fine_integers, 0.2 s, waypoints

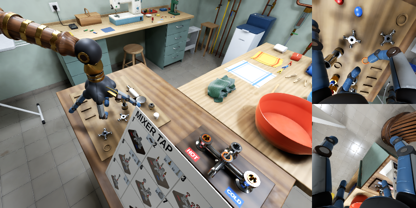R 557 -415 323, 0 0 -100, 0 100 0, 195, tips 0 -110 179, 109 0 179, 0 109 179, -109 0 179. L 438 538 57, 0 0 -100, -28 -96 0, 37, tips 0 28 162, 146 0 157, 0 -28 162, -146 0 158. Base. Camera 439 43 569, 32 62 -71, 91 -41 4
55691,-41505,32328,1,-31398,25,19540,0,-10959,17893,10939,2,17899,0,10940,17898,-10940,2,17899,43778,53844,5717,31085,-4362,79,3663,0,2812,16245,14626,-11,15715,3,-2810,16237,-14606,-4,15754,0,0,0

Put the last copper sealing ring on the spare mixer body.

55735,-41509,32305,1,-31395,16,19540,0,-10955,17894,10935,2,17900,0,10935,17900,-10935,2,17900,42195,55485,4331,31159,-4146,-13,3674,0,2730,16253,14638,-11,15743,3,-2783,16229,-14566,-4,15781,-2,4,3
